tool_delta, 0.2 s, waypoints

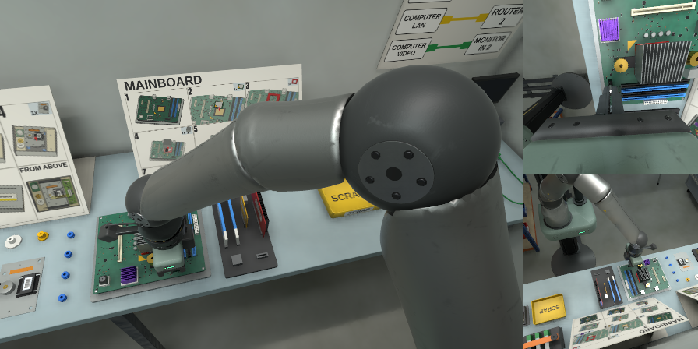R -135 613 260, 0 100 0, -25 0 97, 2. Base. Camera 668, 5 78 63, 100 -6 0

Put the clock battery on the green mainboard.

R500500502500500500498 B500500500
